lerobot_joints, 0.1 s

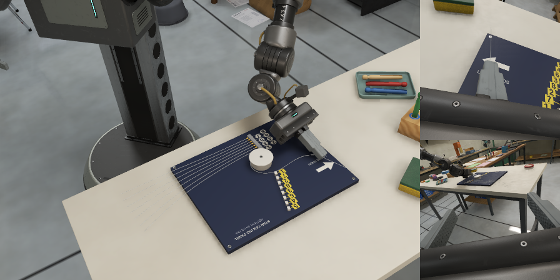R joints 34 43 -22 129 -48 12 -108, 439 -92 953, 14 99 -7, 99 -14 1, 110. L joints 46 103 -84 112 -7 -59 -51, 366 778 810, 47 77 -44, 85 -52 0, 0. Torso joints 578. Camera 1109 834 1573, -66 -30 -69, -33 94 -9
{"right_j1.pos": 33.8, "right_j2.pos": 42.7, "right_j3.pos": -21.9, "right_j4.pos": 129.3, "right_j5.pos": -48.2, "right_j6.pos": 11.7, "right_j7.pos": -108.3, "right_grip.pos": 100, "left_j1.pos": 45.7, "left_j2.pos": 102.9, "left_j3.pos": -84.4, "left_j4.pos": 111.9, "left_j5.pos": -7.2, "left_j6.pos": -59.0, "left_j7.pos": -50.7, "left_grip.pos": 0, "t1.pos": 578.3}

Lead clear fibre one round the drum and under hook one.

{"right_j1.pos": 33.8, "right_j2.pos": 42.7, "right_j3.pos": -21.9, "right_j4.pos": 129.2, "right_j5.pos": -48.2, "right_j6.pos": 11.7, "right_j7.pos": -108.3, "right_grip.pos": 100, "left_j1.pos": 48.6, "left_j2.pos": 100.3, "left_j3.pos": -82.2, "left_j4.pos": 109.7, "left_j5.pos": -18.4, "left_j6.pos": -61.5, "left_j7.pos": -43.1, "left_grip.pos": 0, "t1.pos": 578.3}
